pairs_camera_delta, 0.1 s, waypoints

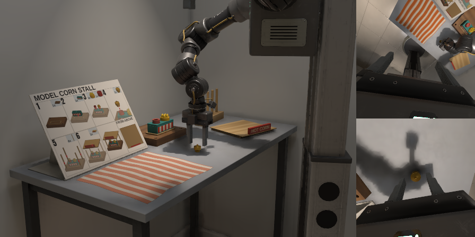R 74 88 1668, 1 97 23, 83 12 -54, 54. L 34 -337 1285, 0 97 23, 15 -23 96, 110. Base. Camera 519, 0 -97 -23

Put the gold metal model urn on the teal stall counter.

R: position x=+0 y=+10 z=+2 rotation rx=-0.1 ry=+0.0 rz=+0.2 | L: position x=+0 y=+0 z=+0 | base forward=+0 left=+0 turn_left=+0.0
